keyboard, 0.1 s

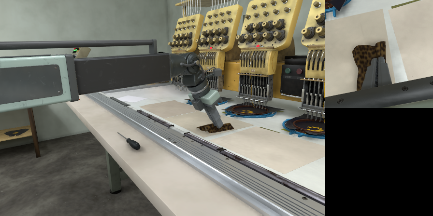R 187 267 825, 44 86 26, 50 0 -87, 2. Camera 295, -1 24 97, 100 5 0

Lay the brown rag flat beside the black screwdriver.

> r12 x1
